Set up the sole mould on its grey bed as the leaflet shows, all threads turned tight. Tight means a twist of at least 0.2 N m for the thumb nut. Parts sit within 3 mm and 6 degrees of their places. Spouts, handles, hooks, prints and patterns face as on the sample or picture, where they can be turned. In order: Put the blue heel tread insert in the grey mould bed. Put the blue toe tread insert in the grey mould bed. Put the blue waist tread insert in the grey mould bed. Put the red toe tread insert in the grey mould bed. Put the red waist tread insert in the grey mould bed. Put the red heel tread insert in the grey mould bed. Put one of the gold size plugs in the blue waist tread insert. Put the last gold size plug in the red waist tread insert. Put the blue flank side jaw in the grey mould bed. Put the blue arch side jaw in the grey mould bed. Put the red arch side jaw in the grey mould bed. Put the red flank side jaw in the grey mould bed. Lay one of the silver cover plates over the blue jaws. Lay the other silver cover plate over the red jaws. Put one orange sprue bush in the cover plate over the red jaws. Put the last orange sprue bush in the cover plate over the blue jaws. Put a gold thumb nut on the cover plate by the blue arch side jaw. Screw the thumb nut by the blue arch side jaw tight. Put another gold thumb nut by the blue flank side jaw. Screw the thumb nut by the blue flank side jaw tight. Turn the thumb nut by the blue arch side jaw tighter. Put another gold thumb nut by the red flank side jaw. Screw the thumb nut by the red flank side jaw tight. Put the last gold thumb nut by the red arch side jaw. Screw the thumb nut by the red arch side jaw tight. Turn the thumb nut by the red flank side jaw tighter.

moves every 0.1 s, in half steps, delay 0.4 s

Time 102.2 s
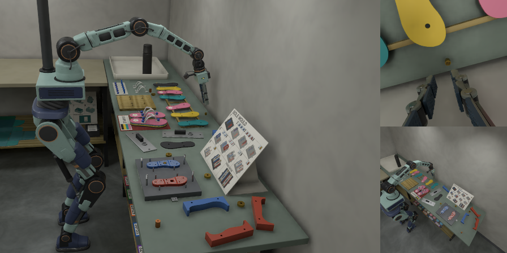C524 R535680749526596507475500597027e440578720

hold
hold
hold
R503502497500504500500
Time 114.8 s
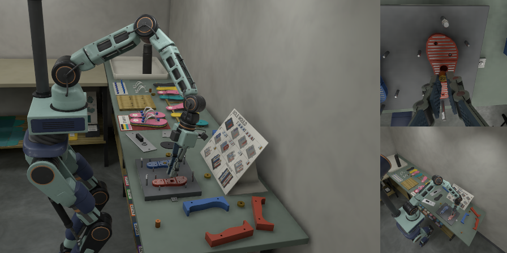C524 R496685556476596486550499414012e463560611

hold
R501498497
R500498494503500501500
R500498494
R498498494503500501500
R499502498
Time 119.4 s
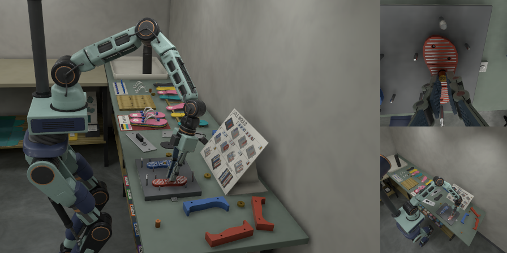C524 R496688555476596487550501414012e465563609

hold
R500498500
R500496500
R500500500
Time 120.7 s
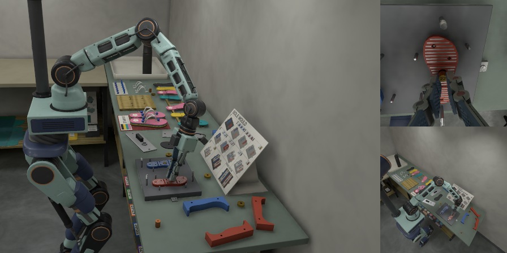C524 R496688555476596487550501414012e465563609

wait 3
R503498501
R503500501
R502504499
R500508500
R500506500
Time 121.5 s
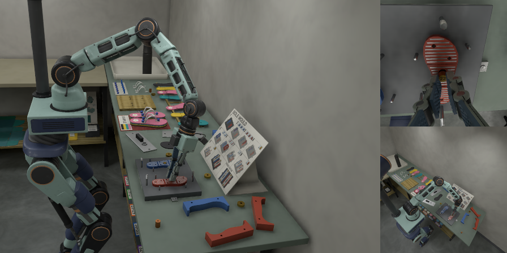C524 R496688555476596487550501414012e465563609

hold
hold
R500500500500502500510
R500500500500502500506
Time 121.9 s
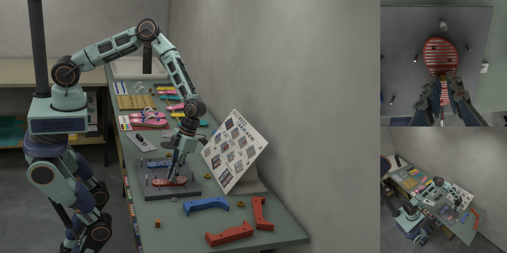C524 R496689555476596487550501414012e465563609

hold
hold
hold
hold
R500500500508500487504
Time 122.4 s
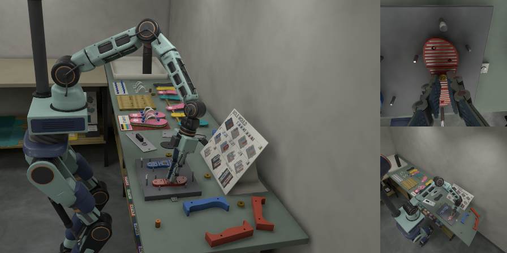C524 R496689555476596488550501413018e465564609

R498500501514500474500
R497498499517500469500
R498498501517498469500
R500498500510500480500
R500498500504500492500
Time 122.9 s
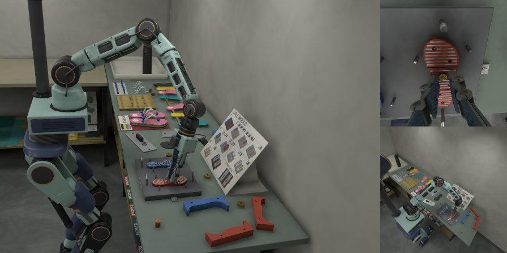C524 R497689555479597490550501413018e464561607

hold
hold
hold
R500502500
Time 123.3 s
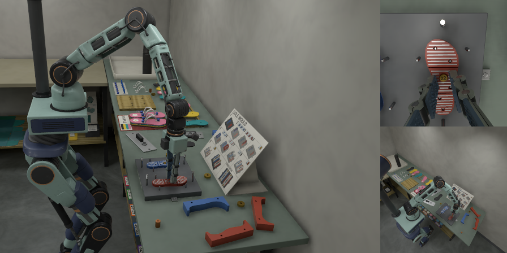C524 R496689555500600499550500413022e457551595

R500504500
R500504500
R500504500
R500506500
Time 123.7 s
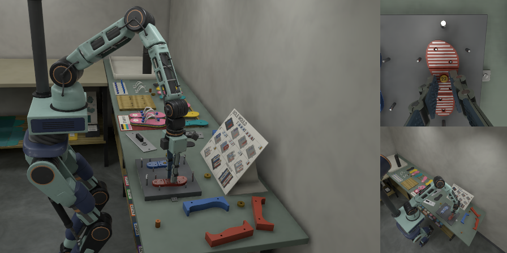C524 R496689555500600500550500414022e457551595

R500506500
R500500500
hold
hold
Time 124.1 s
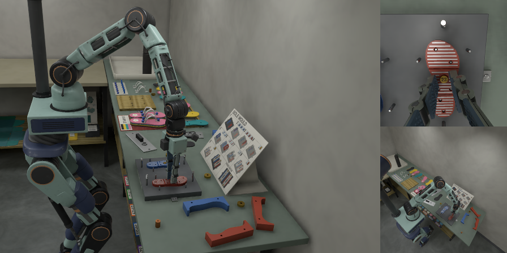C524 R496690555500600500550500414022e458551595

hold
hold
hold
R500504500501500502490
R500506500
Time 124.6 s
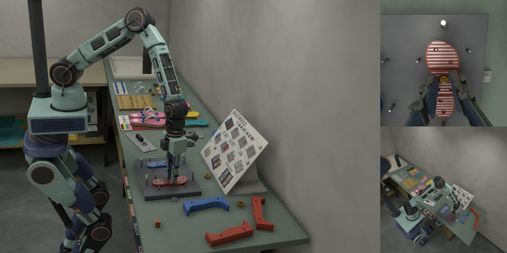C524 R496690555500600500550500414022e458551595

R501506497500500500500
R500506500500502500500
R500506500500508500500
R500506500500514500500
R500506500498518501500
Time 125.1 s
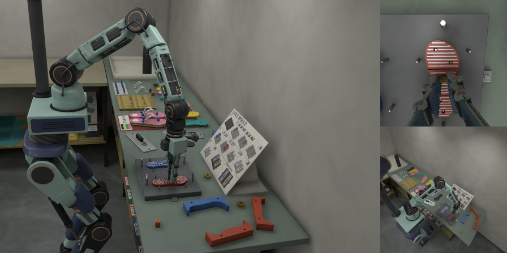C524 R496690555500600500550501414013e458552595

R500504500498518501500
R500506500500512500500
R500504500500504500506
R500502500
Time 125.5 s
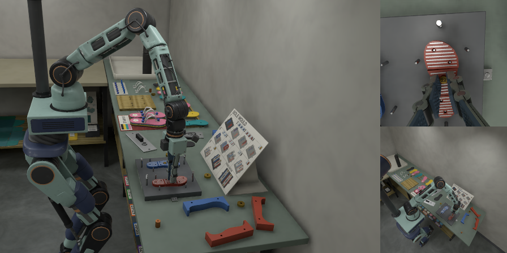C524 R496690555500600501544501410013e458552595

R500500500
hold
R498498501
hold
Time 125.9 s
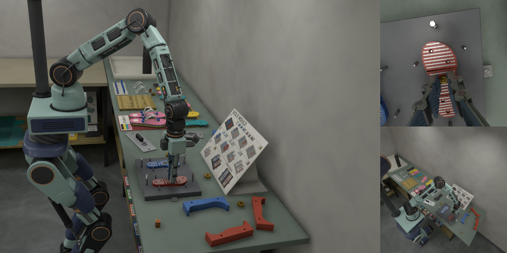C524 R496690555500600501538501407018e459552596

hold
R502500499
hold
R500496500
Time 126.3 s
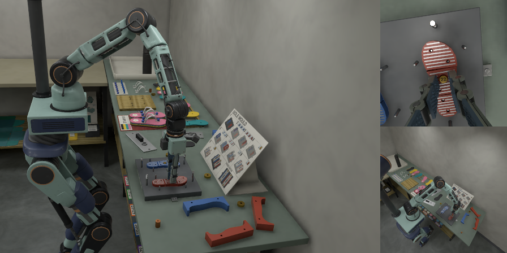C524 R496689555500600500538501407019e458552596

R500480500500498500500
R504464499500492500524
R506468494500482500500
R511482490500472500500
R515490488500462500500
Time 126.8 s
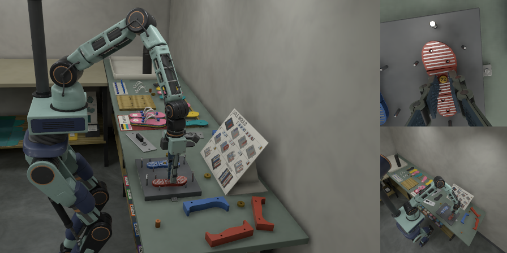C524 R496689555500600500538501407019e458552596

R516492486500456500500
R520492484500448500500
R519490483500444500500
R519490483500444500500
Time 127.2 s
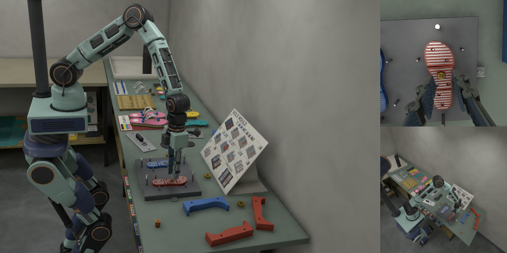C524 R498683554500600500550500413037e456549596

R521490482500444500500
R521492482501444502500
R521492482500444500500
R519490483500444500500
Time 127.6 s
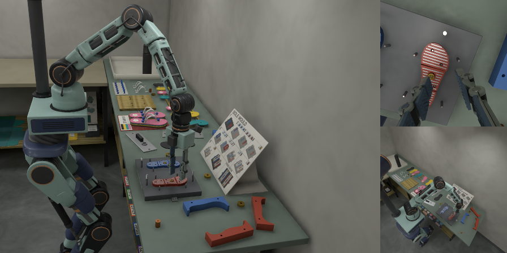C524 R502681551500600500578500438043e455549591

R519490483500446500500
R519492483500446500500
R521492482500444500500
R521492482500444500500
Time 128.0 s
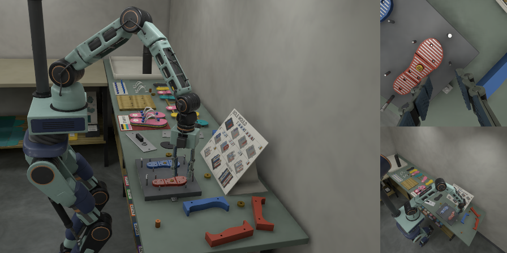C524 R506679547500600500597500476043e455550586

R519492483500444500500
R519494483500444500500
R521496482500444500500
R521498482501446502500
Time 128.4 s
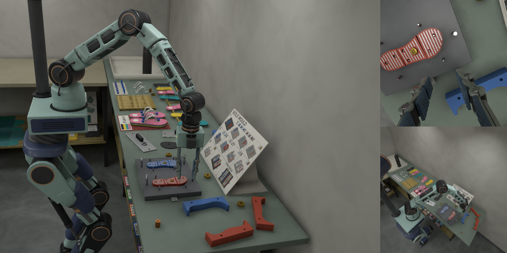C524 R511677543500600500598500518043e455551580

R520500484500446500500
R520500484500444500500
R521498482500442500500
R521500482500444500500
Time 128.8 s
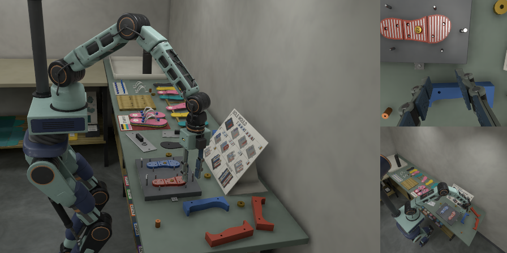C524 R515676539500600500582500558043e454553575

R519500483500446500500
R520500484500444500500
R519500483500444500500
R519498483500446500500
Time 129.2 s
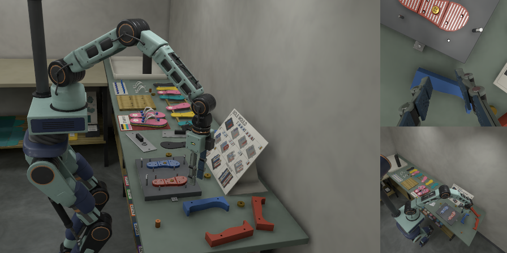C524 R520675535500600500551500586043e455557569

R517498483500450500500
R516498486500456500500
R513502489500464500500
R510508492500474500500
